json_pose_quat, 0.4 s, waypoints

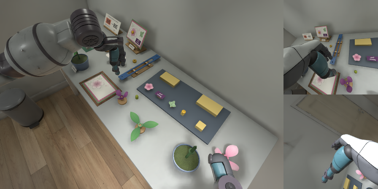R 706 39 1286, 71 70 7, 71 -71 2, 119, tips 21 -14 152, 30 130 154, 6 130 155. L 699 603 1011, 3 -14 -99, -60 -79 9, 44, tips 22 -26 153, 29 -89 154, 6 -91 154. Camera 557 100 1473, 28 54 -79, 89 -45 1
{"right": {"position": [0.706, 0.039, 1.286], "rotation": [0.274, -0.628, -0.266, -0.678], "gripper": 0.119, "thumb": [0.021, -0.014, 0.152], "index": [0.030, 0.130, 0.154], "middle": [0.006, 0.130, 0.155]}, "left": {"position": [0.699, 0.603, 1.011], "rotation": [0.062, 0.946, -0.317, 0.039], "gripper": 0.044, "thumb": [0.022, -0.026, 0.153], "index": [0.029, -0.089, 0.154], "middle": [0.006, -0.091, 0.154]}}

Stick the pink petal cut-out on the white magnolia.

{"right": {"rotation": [0.275, -0.628, -0.267, -0.678]}, "left": {"position": [0.798, 0.548, 0.967], "rotation": [0.011, 0.992, -0.122, 0.012], "gripper": 0.049, "thumb": [0.022, -0.024, 0.153], "index": [0.029, -0.093, 0.155], "middle": [0.006, -0.093, 0.154]}}
